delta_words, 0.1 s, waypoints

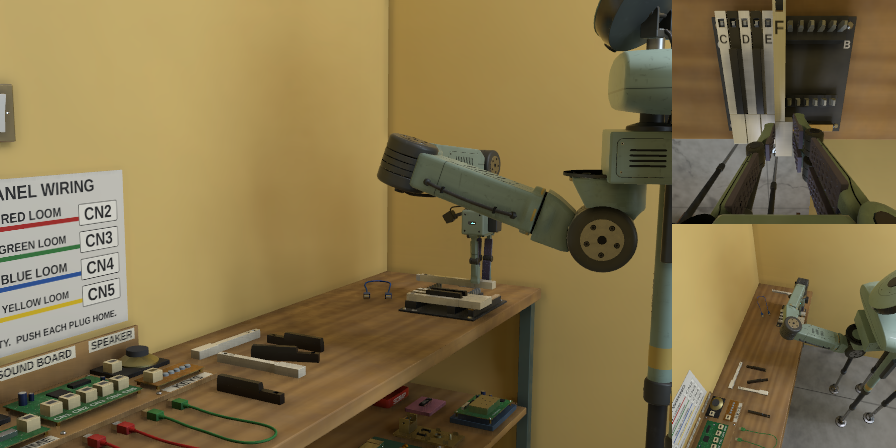R 319 358 1776, 0 100 -1, 53 1 85, 22. Base. Camera 440, 0 14 99, 100 0 0

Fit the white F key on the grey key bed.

R left 1 up 1 near 1 tipaway 0 close 22 B500500500
